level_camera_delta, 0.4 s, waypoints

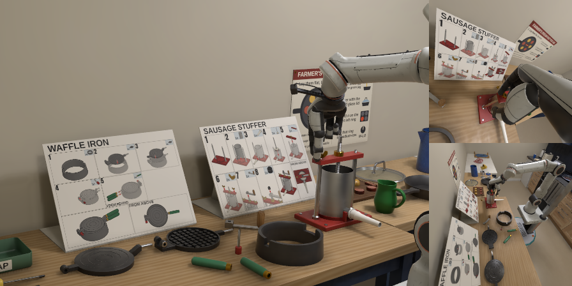R 316 452 1788, -1 100 0, 2 0 100, 23, tips 21 34 176, 22 94 177, 9 61 105, -14 57 94, -31 56 84. Base. Camera 691, 1 24 97, 100 -4 0

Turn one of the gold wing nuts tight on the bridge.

R525500520500507500503t500500500i499506501m500500500r500500500l500500500 B500500500
